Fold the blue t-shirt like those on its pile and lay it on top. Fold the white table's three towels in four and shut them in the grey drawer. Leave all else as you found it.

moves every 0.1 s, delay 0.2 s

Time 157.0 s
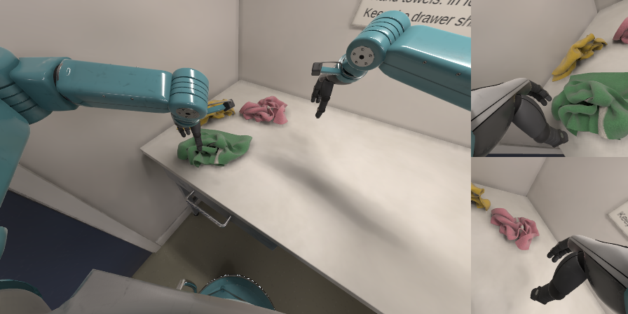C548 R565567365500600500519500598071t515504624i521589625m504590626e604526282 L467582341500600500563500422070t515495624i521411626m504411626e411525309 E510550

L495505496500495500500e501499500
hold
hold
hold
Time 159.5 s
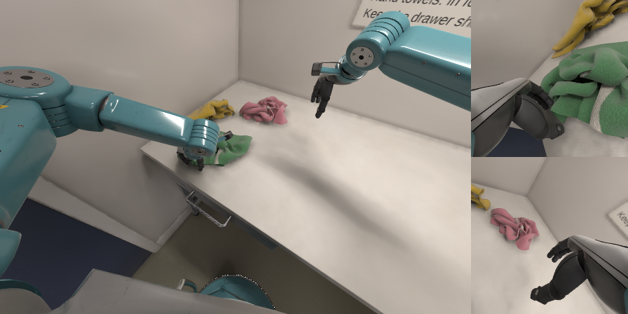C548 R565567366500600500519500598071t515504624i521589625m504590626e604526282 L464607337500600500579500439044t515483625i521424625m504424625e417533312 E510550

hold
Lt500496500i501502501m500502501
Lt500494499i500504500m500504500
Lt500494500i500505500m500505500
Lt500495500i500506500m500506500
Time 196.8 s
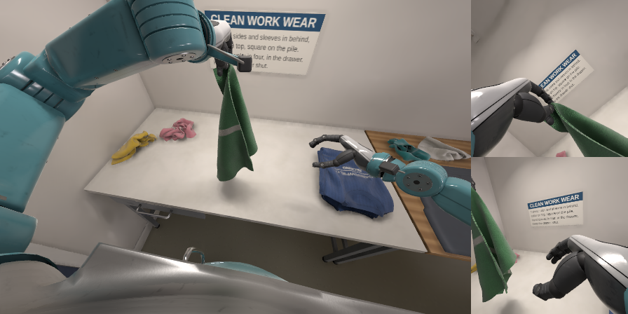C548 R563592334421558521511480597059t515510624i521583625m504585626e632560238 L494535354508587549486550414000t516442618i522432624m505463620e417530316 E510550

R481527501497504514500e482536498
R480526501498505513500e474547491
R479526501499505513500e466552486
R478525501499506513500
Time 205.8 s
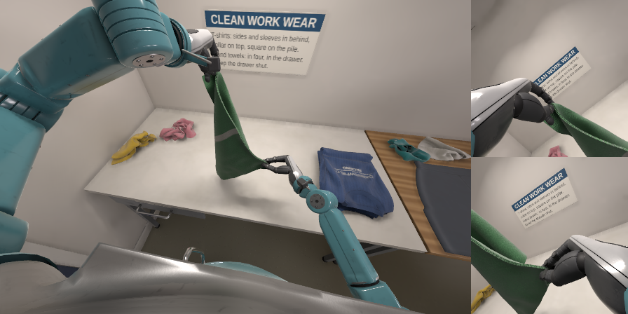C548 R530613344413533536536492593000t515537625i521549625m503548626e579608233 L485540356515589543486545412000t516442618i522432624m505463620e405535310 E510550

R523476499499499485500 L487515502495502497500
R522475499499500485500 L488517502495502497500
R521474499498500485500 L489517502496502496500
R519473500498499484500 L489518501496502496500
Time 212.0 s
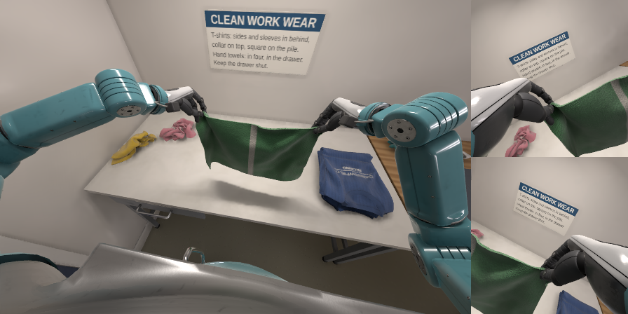C548 R561572344471591530517474595000t515538625i521550625m503549627e603585264 L472571356538591518483526405000t516442618i522432624m505463620e385549292 E510550

R510496482500501498500 L510495483500500502500
R513494478500501497500 L512494478501499503500
R513494476499501497500 L513494476501499503500
R513494476499501497500 L513494476500499503500
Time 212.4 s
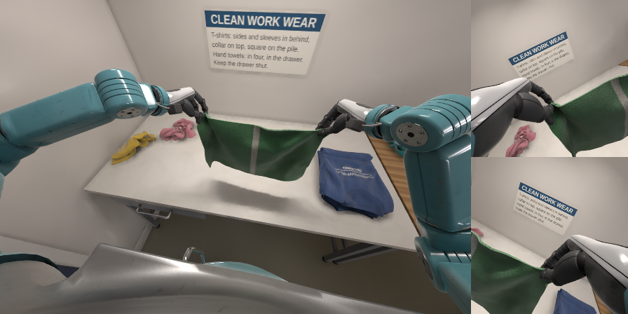C548 R563571340472591530517474595000t515538625i521550625m503549627e605585261 L475570352537591518483526405000t516442618i522432624m505463620e386548293 E510550

R513494477499501497500 L514494476500500503500
R513494477499500497500 L515494476500500503500
R513494476499500497500 L514494477500499504500
R514494476499501497500 L513494478
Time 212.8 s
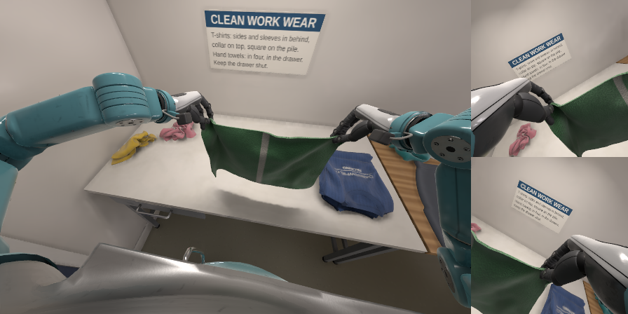C548 R569568330477593530517474595000t515538625i521550625m503549627e611583256 L480568342532593520483526405000t516442618i522432624m505463620e390549297 E510550

R513494478499501497500 L510495484500500502500
R510496484 L505498492
R505498493499500499500 L501499498500500501500
hold
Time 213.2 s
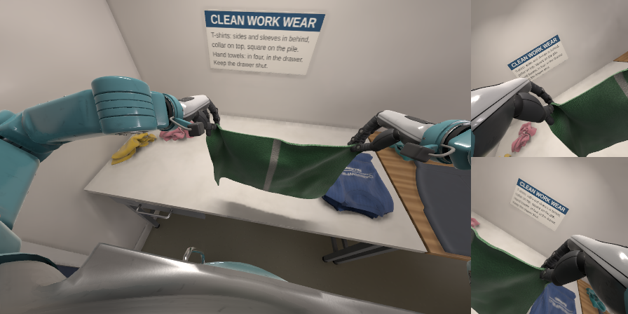C548 R575566320481594530517474595000t515538625i521550625m503549627e616581249 L485566333528594520483526405000t516441618i522432624m505463620e397548303 E510550

L500500501
R500500500
hold
hold
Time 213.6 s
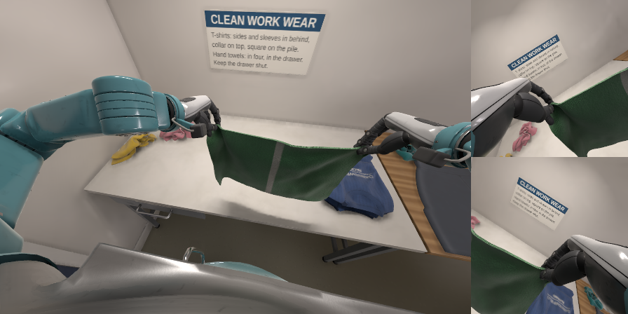C548 R576565318482594529517474595000t515538625i521550625m503549627e617580248 L486565333528594520483526405000t516441618i522432624m505463620e398548304 E510550

hold
R500501500 L500501500
R500504500e501504501 L500505500e499502501
R500508500e501508502 L500509501e500506501
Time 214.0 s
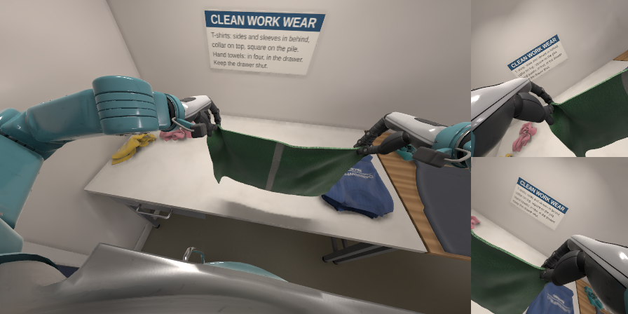C548 R576565318482594529517474595000t515538625i521550625m503549627e617580248 L486565333528594520483526405000t516441618i522432624m505463620e398548304 E510550

R500508501e500508502 L500508501e500508501
Re500503501
hold
hold
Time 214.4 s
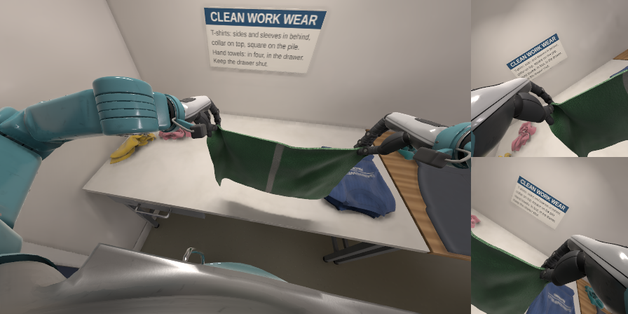C548 R576565318482594529517474595000t515538625i521550625m503549627e617580248 L486566333528594520483526405000t516441618i522432624m505463620e397548304 E510550

hold
hold
hold
hold
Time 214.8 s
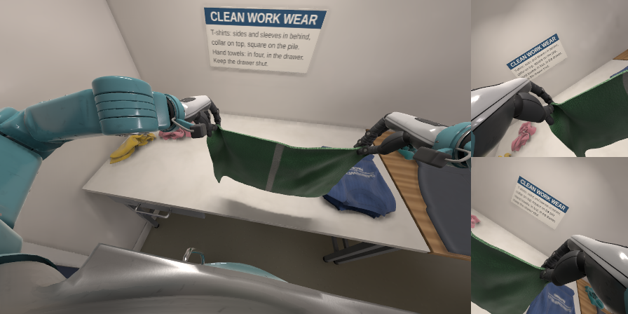C548 R576565318482594529517474595000t515538625i521550625m503549627e618580248 L486565333528594520483526405000t516441618i522432624m505463620e398548304 E510550

hold
hold
hold
hold
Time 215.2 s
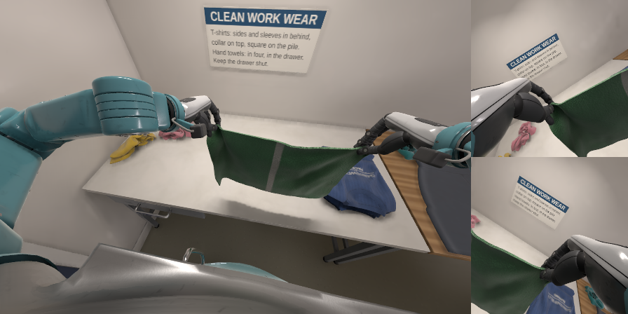C548 R576565318482594529517474595000t515538625i521550625m503549627e618580248 L486565333528594520483526405000t516441618i522432624m505463620e398548304 E510550

hold
hold
hold
hold
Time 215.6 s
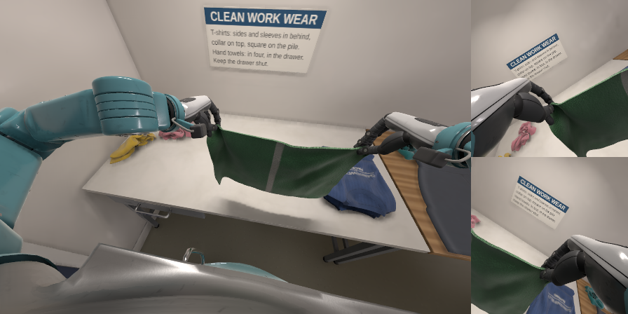C548 R576565318482594529517474595000t515538625i521550625m503549627e618580248 L486565333528594520483526405000t516441618i522432624m505463620e398548304 E510550

hold
hold
hold
hold
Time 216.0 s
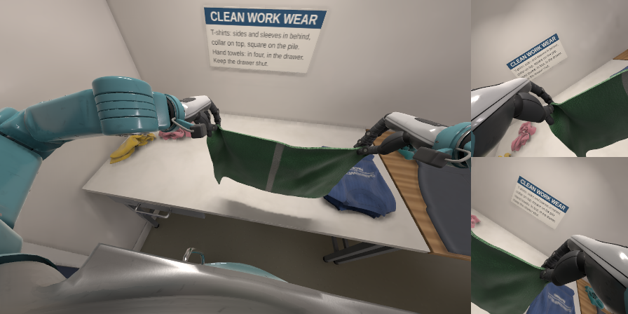C548 R576565318482594529517474595000t515538625i521550625m503549627e618580248 L486565333528594520483526405000t516441618i522432624m505463620e398548304 E510550

hold
hold
hold
hold
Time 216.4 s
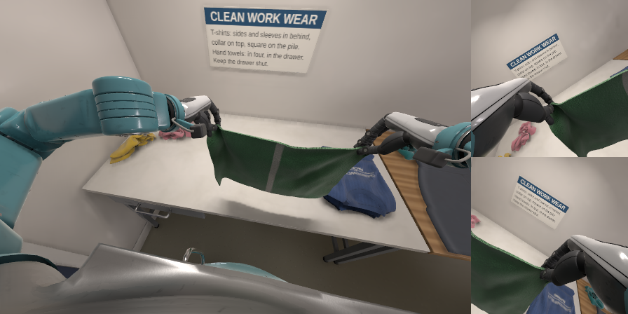C548 R576565318482594529517474595000t515538625i521550625m503549627e618580248 L486565333528594520483526405000t516441618i522432624m505463620e398548304 E510550

hold
hold
R501506499497500500500 L501506498498500501500
R501514498494500500500 L503513495495500502500
R502522497492500499500 L504521493492500504500
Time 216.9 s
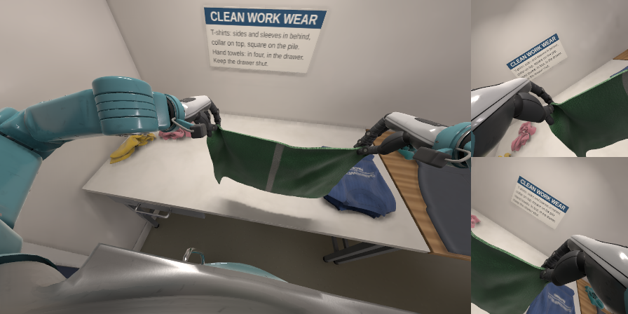C548 R576565318482594529517474595000t515538625i521550625m503549627e618580248 L486565333528594520483526405000t516441618i522432624m505463620e398548304 E510550

R502528497490501499500 L504526492490499505500
R502530498488501499500 L505529493489499505500
R502531499488501500500 L505530495490500505500
R503531499491500500500 L504531498493500504500
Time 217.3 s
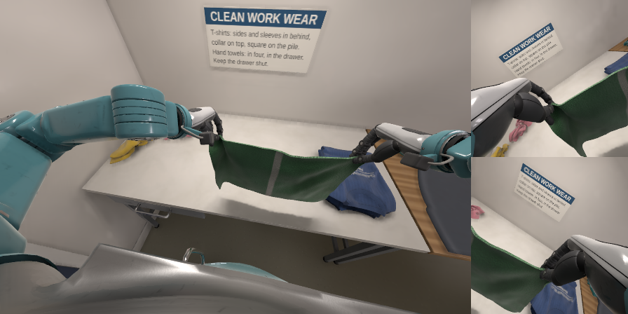C548 R577574316483597518517485597000t515539625i521550625m503549627e617581246 L487574330523597510482515403000t516441618i522432624m505463620e401551306 E510550

R503532499495500500500 L503532499495500502500
R503532499497500500500 L503532499497500501500e500512496
R503531500 L502531499498500500500
R502530501 L502530501
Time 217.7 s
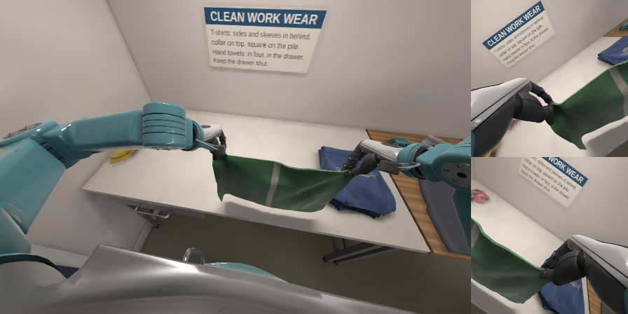C548 R578587315483598505518498598000t515539625i521550626m503549627e617584241 L489587328517598499482502402000t516441618i522432624m505463620e404556306 E510550

R502529504 L501529504
R502527511501500500500 L502527511501500500500
R504526518502500500500 L503526518502500500500
R504523522502500500500 L505523522503500499500
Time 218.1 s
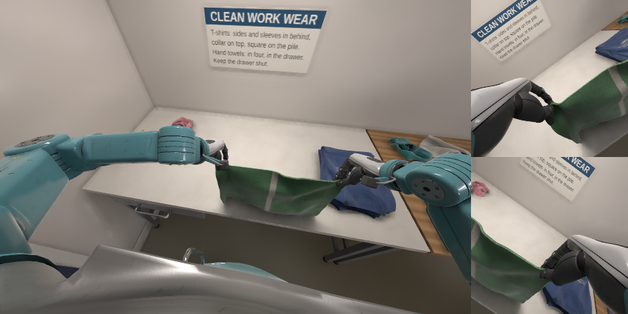C548 R579600316483599504517499598000t515539625i521550626m503549627e615588234 L490600328517598497482500402000t516441618i522432624m505463620e403562303 E510550

R505520524502500499500 L505520524503500499500
R505517524503500499500 L504518524503500499500e506504502
R505516525503501499500 L504516525
R505515526503501500500 L505514526503500499500
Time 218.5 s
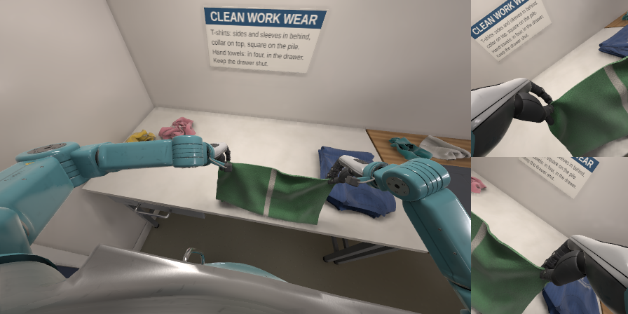C548 R581610325484598506517497598000t515539625i521550626m503549627e612591235 L491610337518598500482503402000t516441618i522432624m505463620e405566302 E510550

R505513528503500500500 L505513528
R505512529503500499500 L505512529503500500500
R506510529503500499500 L505510529
R505507525 L505507525502500499500
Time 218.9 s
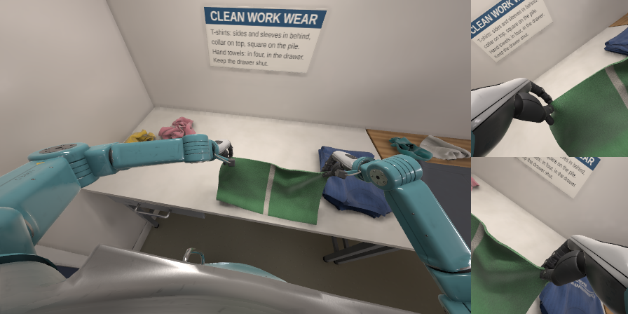C548 R583616336484598510518493598000t515539625i521550626m503549627e608592241 L493616348518598503482507402000t516441618i522432624m505463620e408568304 E510550

R504504518 L504504519502500499500
R502502509501500500500 L502501510
R501500503
hold
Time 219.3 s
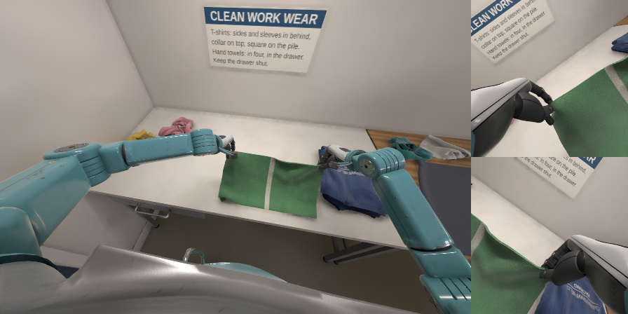C548 R585620347484598512517491598000t515539625i521550626m503549627e605592248 L495620359519598506482509402000t516441618i522432624m505463620e413569305 E510550

hold
hold
hold
hold
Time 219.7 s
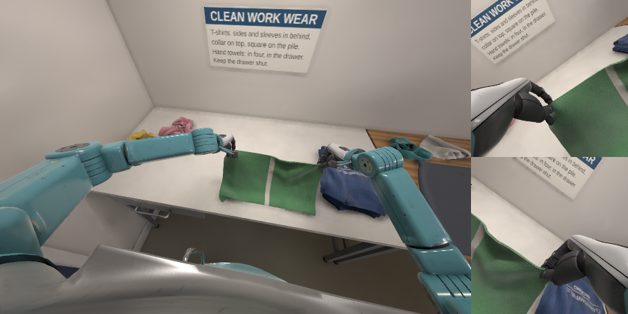C548 R585620348485598513517490598000t515539625i521550626m503549627e605592249 L495620360519598506482510402000t516441618i522432624m505463620e413569306 E510550

hold
R500499500
Re500504501 Le499500503
Re501507502 L500499500e498502504
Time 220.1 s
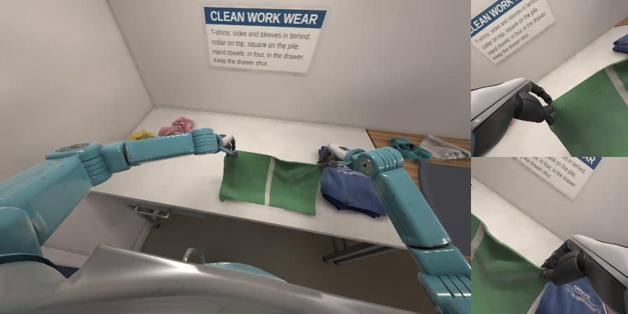C548 R585620348485598513517490598000t515539625i521550626m503549627e605592249 L495620360519598507482510402000t516441618i522432624m505463620e413569306 E510550

Re502510503 Le498506504
Re503510504 Le498508504
R500499500e504512505 Le498509504
Re505513506 Le498510505
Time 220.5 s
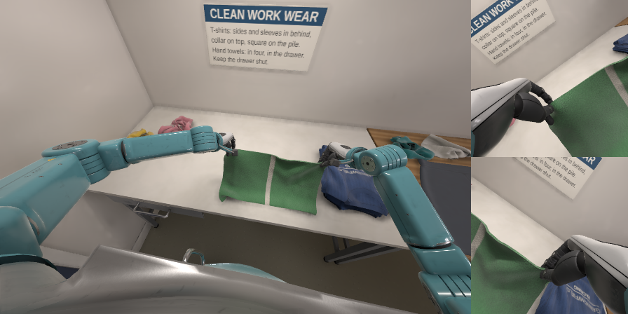C548 R585617347484598513517490598000t515539625i521550626m503549627e605592249 L495617359519598507482510402000t516441618i522432624m505463620e413567306 E510550

R500499500e505515507 Le498511506
Re505516508 L500499500e498512506
Re505516509 Le498513506
Re505516509 Le499513506
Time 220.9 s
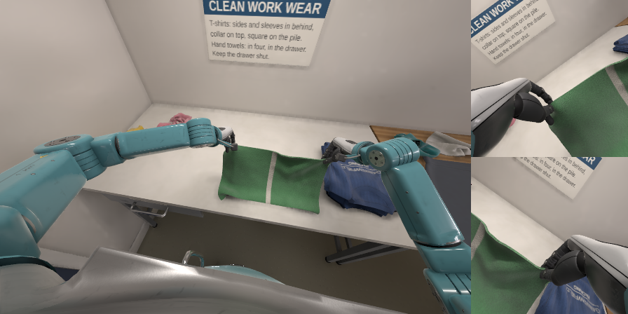C548 R585610346485598513517490598000t515539625i521550626m503549627e606591250 L495610358519598507482510402000t516441618i522432624m505463620e411565307 E510550

Re505515509 Le499512507
Re505515510 L500500500e499512507
R500500500e504515510 Le499513507
Re504514510 Le500512506
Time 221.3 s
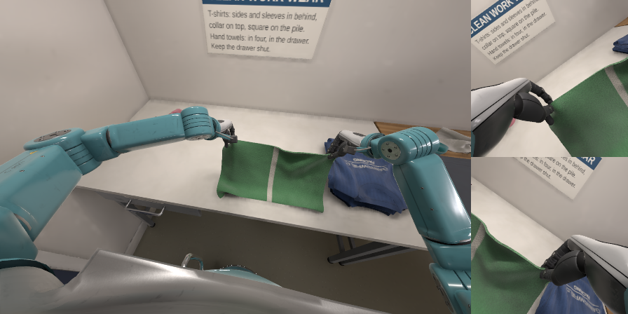C548 R584600343485598513517490598000t515539625i521550626m503549627e608588251 L495600356519598507482510402000t516441618i522432624m505463620e410560307 E510550

Re503512509 L500500500e500510506
R500500500e503510508 L500500500e500509505
R500501500e502508506 L500501500e501508504
Re502506505 Le501506504
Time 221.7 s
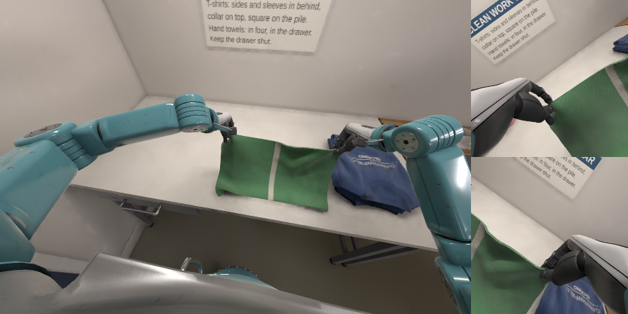C548 R584591341485598513517490598000t515539625i521550626m503549627e609585253 L494591354519598507482510402000t516441618i522432624m505463620e410557308 E510550

hold
L500501500
hold
hold
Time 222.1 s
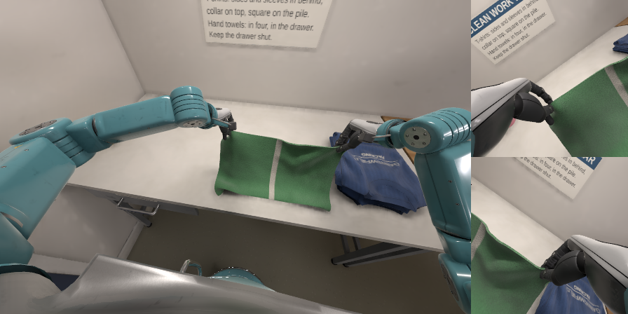C548 R584588340485598513517490598000t515539625i521550626m503549627e610584254 L494588352519598507482510402000t516441618i522432624m505463620e410555308 E510550

hold
hold
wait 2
R501504504501500500500 L501504504501500500500
R502508509 L502508509
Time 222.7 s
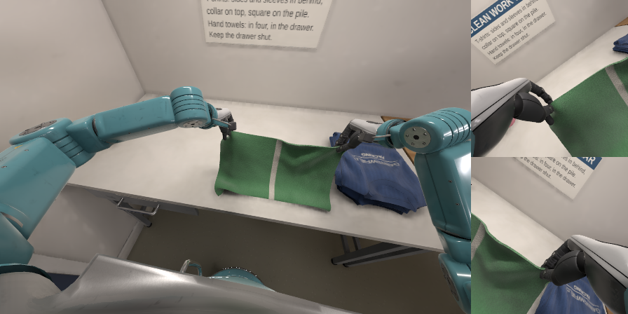C548 R584588340485598513517490598000t515539625i521550626m503549627e610584254 L494588353519598507482510402000t516441618i522432624m505463620e410555308 E510550

R503513515502500499500 L502512514502500500500
R503515519503500499500 L503515519503500499500
R503517520503500499500 L503517520503499499500
R504516520503501499500 L503517520503499499500
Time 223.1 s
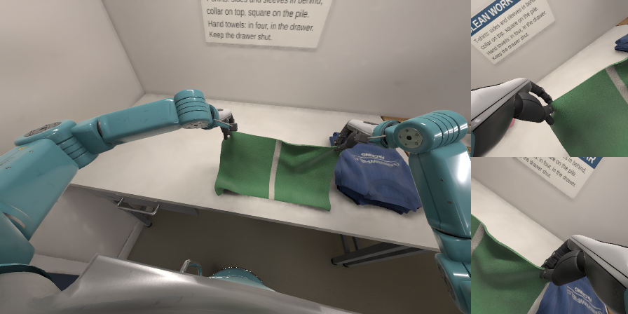C548 R584591344485598514517488598000t515539625i521550626m503549627e609585255 L495591356519598508482511402000t516441618i522432624m505463620e411557308 E510550

R504516520503501500500 L504516520504500499500
R504516520503500500500 L503516521504500499500
R504517520503500499500 L503516521503500499500
R504516521504500499500 L504516521503500499500
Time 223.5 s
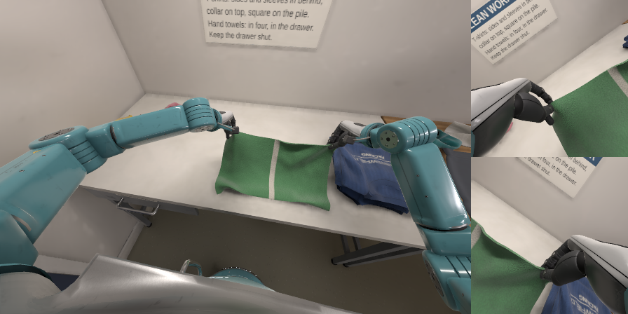C548 R586598352486597518518484597000t515539625i521550626m503549627e606586257 L496598365520597513483516403000t516441618i522432624m505463620e413561308 E510550

R504516521504500499500 L504516520503500500500
R504516520503500499500 L504516520503500500500
R505516520503500499500 L503516521504500499500e511505503
R504515521503500500500 L503516521504500499500
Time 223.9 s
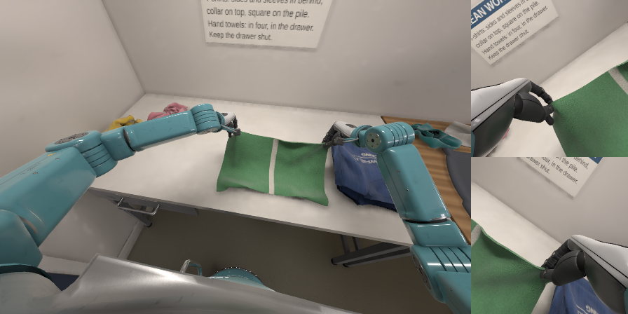C548 R587604360486597522517480597000t515539625i521550626m503549627e602587260 L497604373521597516483520403000t516441618i522432624m505463620e418564308 E510550

R504515521503500500500 L504514521503500499500
R504515521503500499500 L504515521503500499500
R504516521503501499500 L504515521503500499500
R504515521504501499500 L504515521503500500500
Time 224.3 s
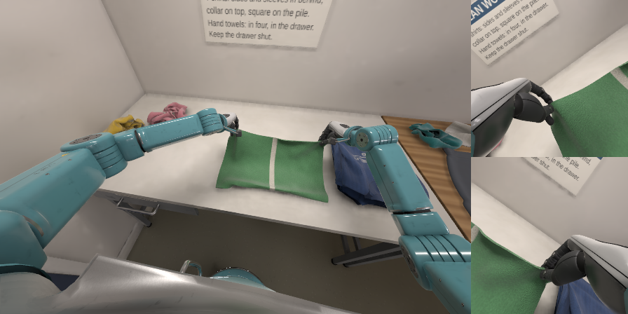C548 R589611370487596526517476596000t515539625i521550626m503549627e599586264 L499611383521595521483524405000t516441618i522432624m505463620e423565309 E510550

R504514521504500499500 L504515521503500500500
R504514521503500499500 L504515521503499499500
R503511517502500500500 L503512517503499499500
R503509512502500500500 L502508512
